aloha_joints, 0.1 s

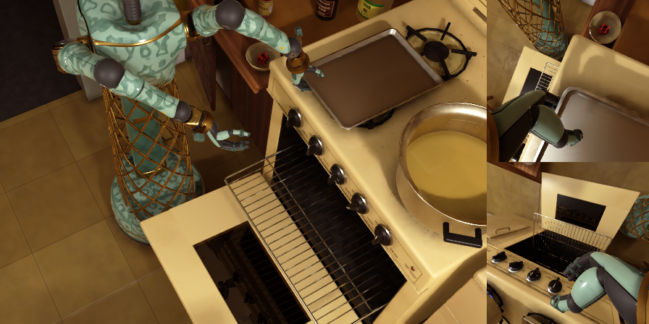R joints 126 -15 45 93 -19 6 160, 404 194 709, 37 93 -4, -1 -4 -100, 38, tips 13 14 104, 17 65 105, 4 64 105. L joints 142 0 -54 117 -138 25 2, 275 471 702, 14 85 -51, 8 51 86, 27, tips 13 -20 104, 18 -60 105, 4 -60 105. Torso joints 731. Camera 1214 -192 2097, -46 22 -86, 36 93 4
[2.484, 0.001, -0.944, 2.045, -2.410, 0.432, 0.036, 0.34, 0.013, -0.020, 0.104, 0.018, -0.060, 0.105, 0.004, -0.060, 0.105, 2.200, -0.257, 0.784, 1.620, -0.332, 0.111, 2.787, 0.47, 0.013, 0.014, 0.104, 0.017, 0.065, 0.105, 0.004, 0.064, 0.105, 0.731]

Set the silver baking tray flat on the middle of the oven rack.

[2.491, -0.056, -0.893, 2.136, -2.354, 0.259, 0.028, 0.28, 0.013, -0.024, 0.104, 0.018, -0.060, 0.105, 0.004, -0.056, 0.105, 2.200, -0.255, 0.784, 1.621, -0.332, 0.112, 2.787, 0.48, 0.013, 0.014, 0.104, 0.017, 0.065, 0.105, 0.004, 0.064, 0.105, 0.731]
